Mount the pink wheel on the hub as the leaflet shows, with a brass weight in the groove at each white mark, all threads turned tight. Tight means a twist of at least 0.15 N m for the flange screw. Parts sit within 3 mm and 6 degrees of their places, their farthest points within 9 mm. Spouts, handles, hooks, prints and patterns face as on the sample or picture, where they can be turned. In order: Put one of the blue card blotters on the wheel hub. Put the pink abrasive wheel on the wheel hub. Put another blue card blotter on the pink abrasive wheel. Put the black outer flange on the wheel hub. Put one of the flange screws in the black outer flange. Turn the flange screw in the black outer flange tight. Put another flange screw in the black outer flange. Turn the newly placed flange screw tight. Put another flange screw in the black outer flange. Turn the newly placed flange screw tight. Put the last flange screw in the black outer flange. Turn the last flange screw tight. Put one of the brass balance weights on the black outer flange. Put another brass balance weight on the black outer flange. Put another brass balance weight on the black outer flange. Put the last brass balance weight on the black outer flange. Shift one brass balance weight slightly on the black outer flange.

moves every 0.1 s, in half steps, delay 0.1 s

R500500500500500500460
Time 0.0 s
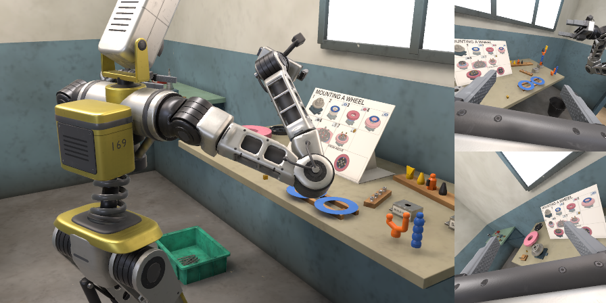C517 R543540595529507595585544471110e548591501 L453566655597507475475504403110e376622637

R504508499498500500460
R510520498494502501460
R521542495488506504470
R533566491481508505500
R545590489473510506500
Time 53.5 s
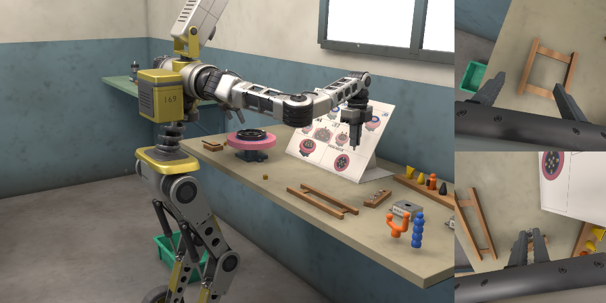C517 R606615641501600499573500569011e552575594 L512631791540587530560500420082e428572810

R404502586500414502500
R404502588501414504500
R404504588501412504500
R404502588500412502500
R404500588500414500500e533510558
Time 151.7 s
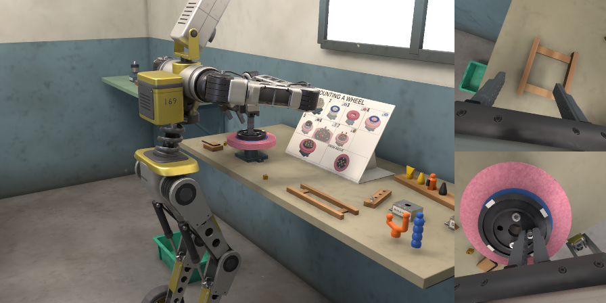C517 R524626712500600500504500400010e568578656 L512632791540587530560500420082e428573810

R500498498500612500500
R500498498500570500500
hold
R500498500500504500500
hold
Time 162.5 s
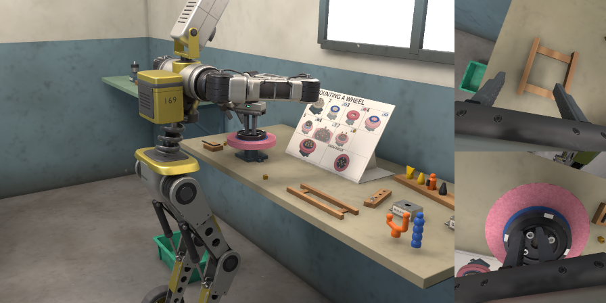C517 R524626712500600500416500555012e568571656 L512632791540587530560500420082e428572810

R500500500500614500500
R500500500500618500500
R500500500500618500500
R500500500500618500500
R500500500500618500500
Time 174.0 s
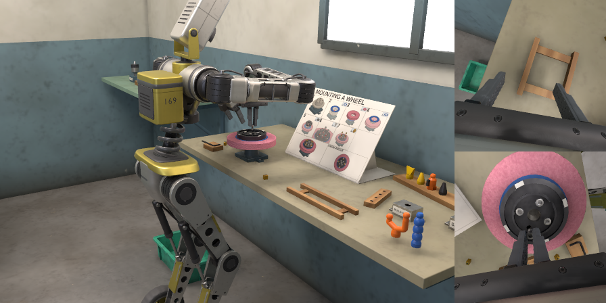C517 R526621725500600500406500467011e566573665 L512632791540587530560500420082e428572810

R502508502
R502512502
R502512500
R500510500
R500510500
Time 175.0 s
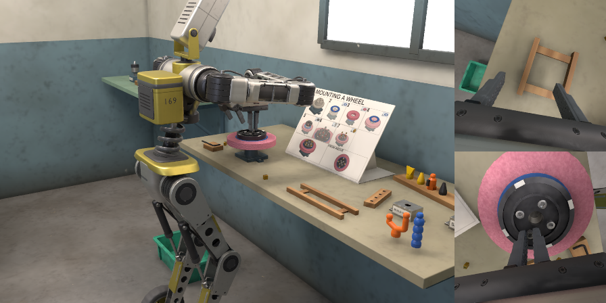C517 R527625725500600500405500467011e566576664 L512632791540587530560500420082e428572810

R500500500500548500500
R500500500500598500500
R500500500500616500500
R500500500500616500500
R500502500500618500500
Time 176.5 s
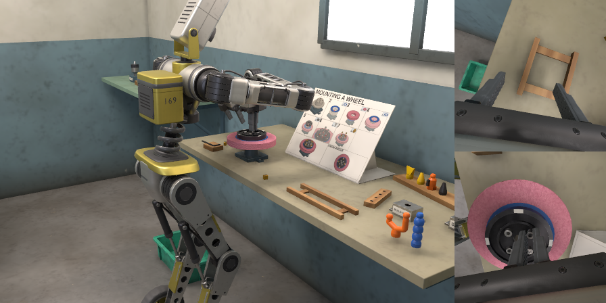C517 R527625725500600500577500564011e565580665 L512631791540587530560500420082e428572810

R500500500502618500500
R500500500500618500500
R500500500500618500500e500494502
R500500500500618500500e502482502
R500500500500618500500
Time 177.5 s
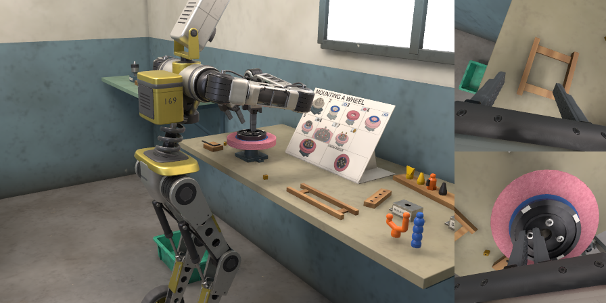C517 R527625725500600500516500401011e565581665 L512632791540587530560500420082e428572810

R500500500500610500500
R500500500500568500500
R500500500500524500500
hold
hold
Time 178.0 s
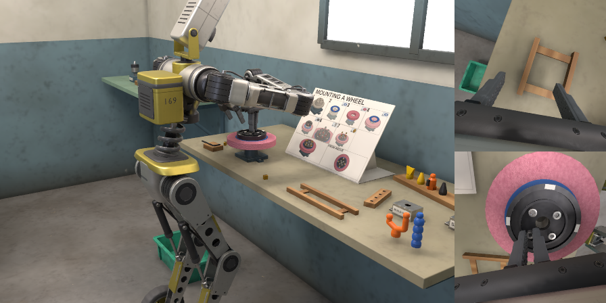C517 R527625725500600500436500423011e564584665 L512632791540587530560500420082e428572810

R500500500500450500510
R500500498500402500500
R498500498500384500500
R498500500500382500500
R500500500500380500500
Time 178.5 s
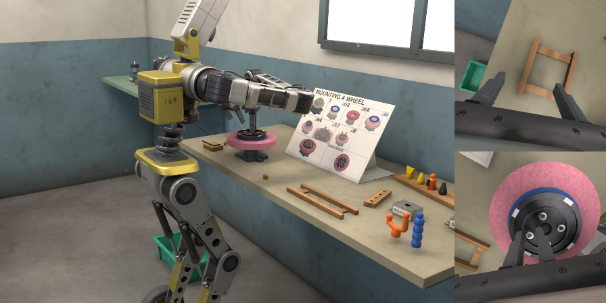C517 R527626725500600500477500403021e564582665 L512632791540587530560500420082e428572810

R500500500500380500500
R500500498500380500500
R498500500500380500500
R498500500500382500500
R500500500500382500500
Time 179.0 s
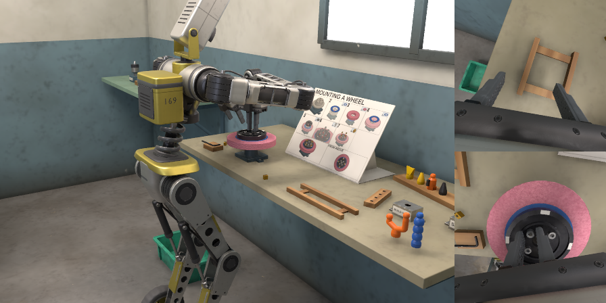C517 R526626725500600500584500446021e565579665 L512632791540587530560500420082e428572810

R502500500500380500500
R500500500500380500500
R500500500500382500500
R500500500500382500500
R500500500500380500500
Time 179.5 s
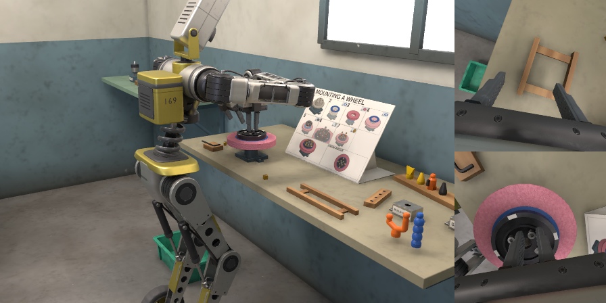C517 R526626725500600500586500552021e566576665 L512632791540587530560500420082e428572810

R500500500500380500500
R500500500500382500500
R500500500498382500500
R500500500498380500500
R500500500500380500500
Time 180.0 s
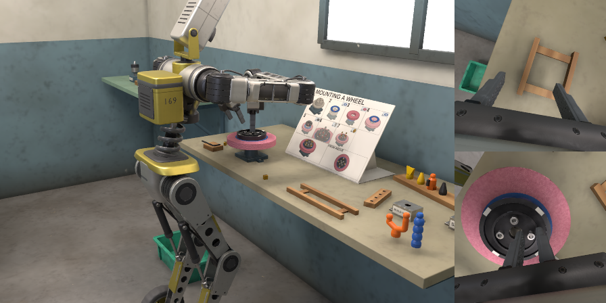C517 R526626725500600500502500600021e566574665 L512632791540587530560500420082e428572810

R500500500500382500500
R500500500500382500500
R500500500500380500500
R500500500500380500500
R500500500500380500500
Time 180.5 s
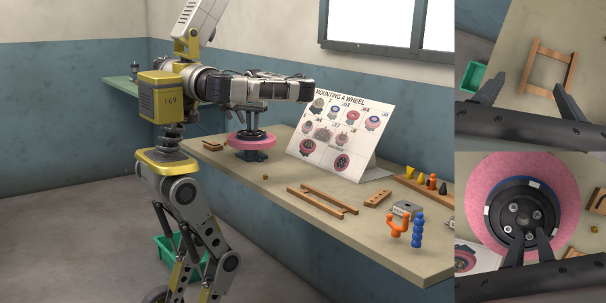C517 R526626725500600500407500536021e566573665 L512632791540587530560500420082e428572810

R500500500500390500500
R500500500500432500500
R500500500500474500500
hold
hold
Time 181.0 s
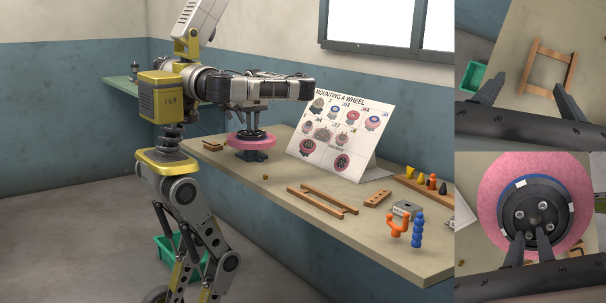C517 R526626725500600500408500461021e566572664 L512632791540587530560500420082e428572810

R502500500500550500479
R502500500500600500500
R498500498500618500500
R498500498500620500500
R498500498500620500500
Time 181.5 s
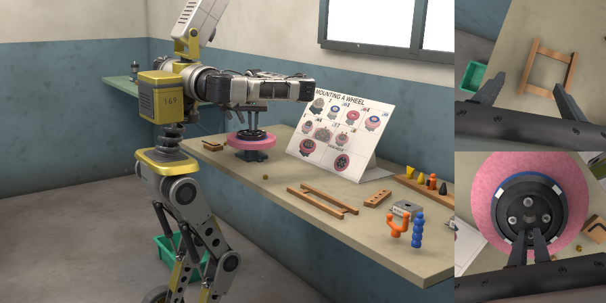C517 R527626725501600500402501518012e566572664 L512632791540587530560500420082e428572810

R498500498500620502500
R498500498500620502500
R498500498500620500500
R498500498500620500500
R498500498500620502500
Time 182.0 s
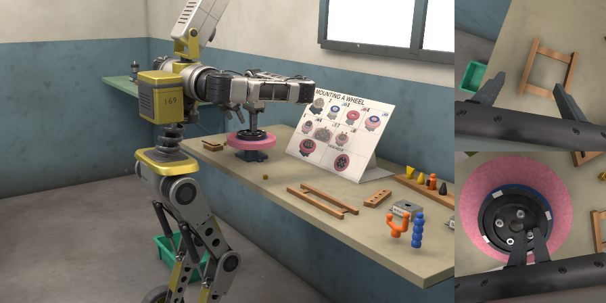C517 R527626725501600500474500596012e566574665 L512632791540587530560500420082e428572810

R498500498500620502500
R498500498500620500500
R498500498500620500500
R498500498500620500500
R498500498500618500500
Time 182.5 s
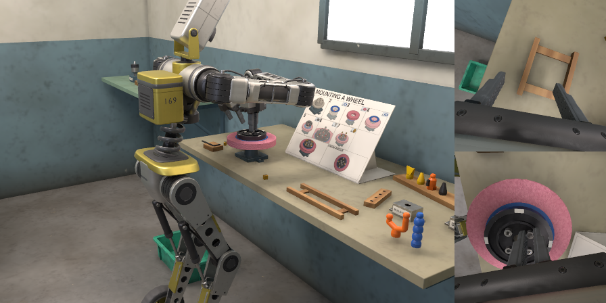C517 R527626725500600500575500566012e565576665 L512632791540587530560500420082e428572810

R498500498500618500500
R498500498500620500500
R498500498500620500500
R498500498500620500500e500502500
R498500498500620500500
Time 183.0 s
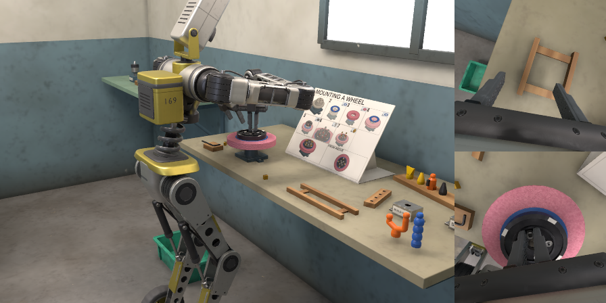C517 R527626725500600500592500462012e565579664 L512632791540587530560500420082e428572810

R498498498500620500500
R500498498500618500500
R500498498500618500500
R500498498500620500500
R500498498500620500500
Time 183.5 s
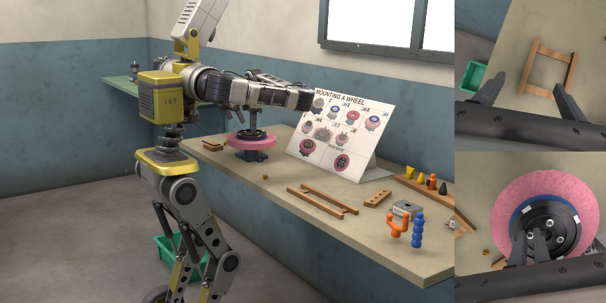C517 R527626725500600500506500400012e565581664 L512632791540587530560500420082e428572810

R500498498500612500500
R500498498500570500500
hold
R500498498500504500500
hold
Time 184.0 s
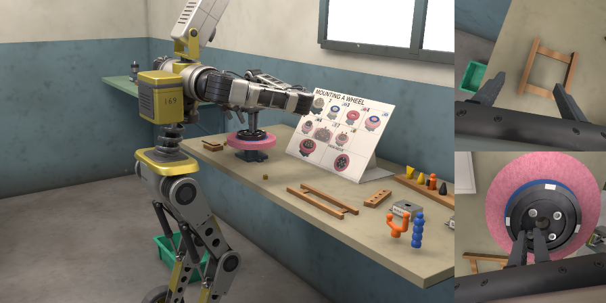C517 R527626725500600500436500423012e564583664 L512632791540587530560500420082e428572810

hold
R500498498498450500510
R500498498498400500508
R500498498500380500500
R500500500500380500500
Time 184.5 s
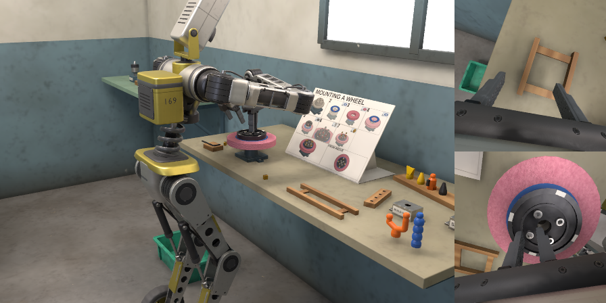C517 R527626725500600500456500410022e564582665 L512632791540587530560500420082e428572810

R500500500500380500500
R500500500500380500500
R500500500500380500500
R500500500500380500500
R500500500500382500500
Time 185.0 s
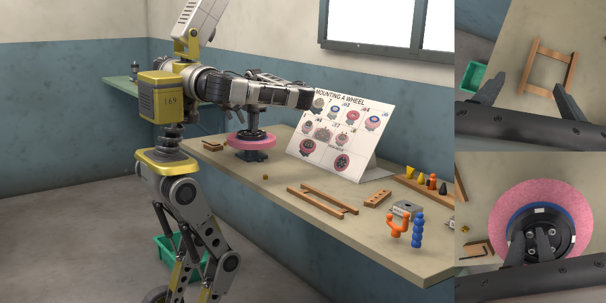C517 R527626725500600500570500429020e565579665 L512632791540587530560500420082e428572810

R500500500500382500500
R500500500500380500500
R500500500500380500500
R500500500500382500500
R500500500500382500500
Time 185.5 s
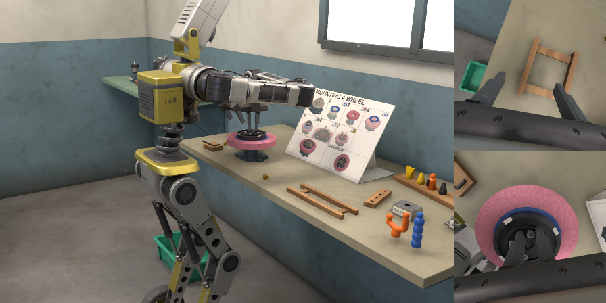C517 R527626725500600500595500532020e566576664 L512632791540587530560500420082e428572810

R500500500500380500500
R500500500498380500500
R500500500498380500500
R500500502500382500500
R500500500500382500500
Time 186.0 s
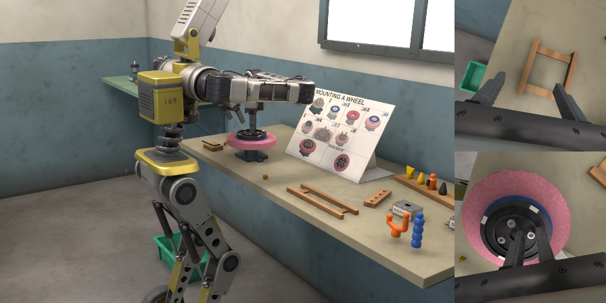C517 R527626725500600500523500597020e566574665 L512632791540587530560500420082e428572810

R500500500500380500500
R500500500500380500500
R500500500500382500500
R500500500498382500500
R500500500498380500500
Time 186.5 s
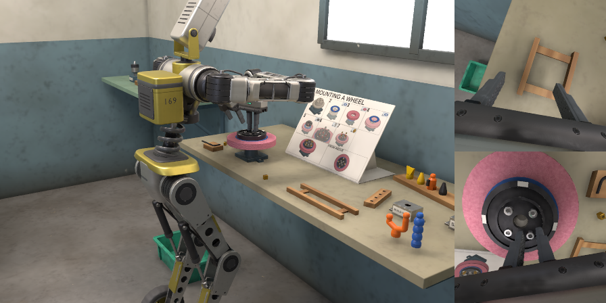C517 R527626725500600500416500555020e566573664 L512632791540587530560500420082e428572810

R500500500500380500500
R500500500500388500500
R500500500500430500500
R500500500500476500500
hold
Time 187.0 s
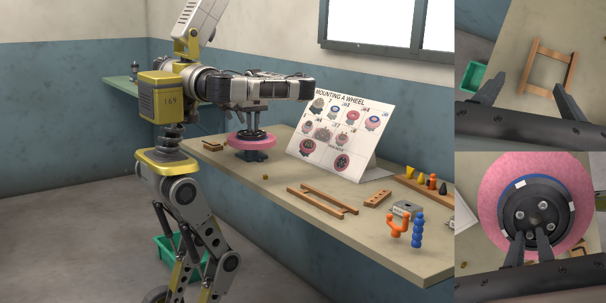C517 R527626725500600500407500462020e566572664 L512632791540587530560500420082e428572810

R500500500500500500500
hold
R500500500500508500480
R500500500500550500500
R500500500500594500500
R498500500500616500500
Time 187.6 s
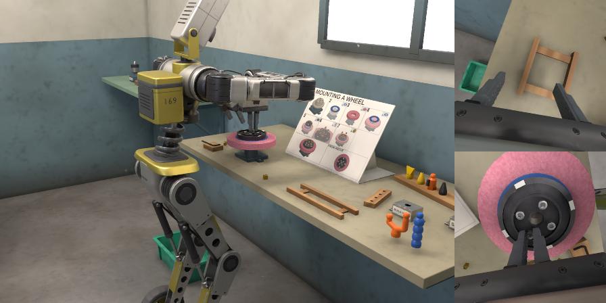C517 R527626725500600500403500475011e566572664 L512632791540587530560500420082e428572810

R498500500500620500500
R500498500500618500500
R500498500500618500500
R500498500502620500500
R500498502502620500500
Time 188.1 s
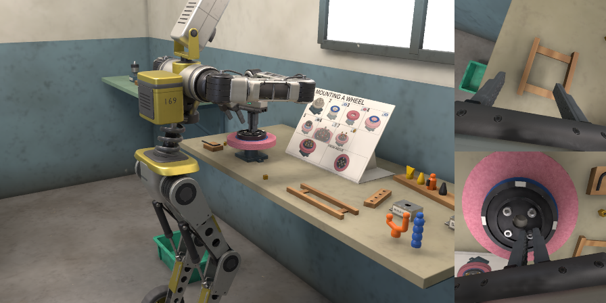C517 R527626725500600500426500567011e566573665 L512632791540587530560500420082e428572810

R500498500500620500500
R500498500500620500500
R500498500500618500500
R500498500500618500500
R500498500500620500500
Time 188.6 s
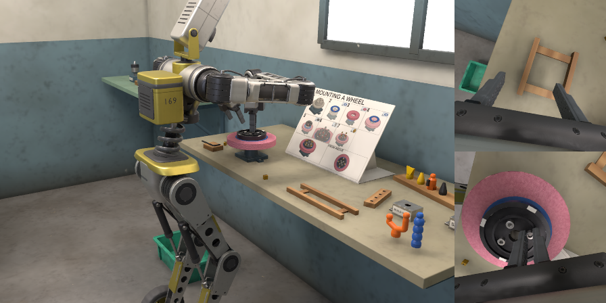C517 R527626725500600500528500596011e566575665 L512632791540587530560500420082e428572810

R500498500500620500500
R500498500500620500500
R500498500502618500500
R500498500502618500500
R500498498500620500500
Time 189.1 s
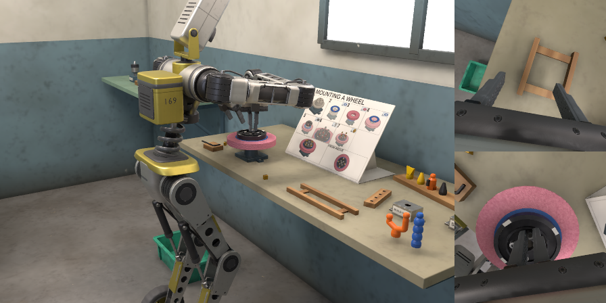C517 R527626725500600500600500506011e565578664 L512632791540587530560500420082e428572810

R500498498500620500500
R500498498500620500500
R498498500500618500500
R498498500500618500500
R498498500500620500500
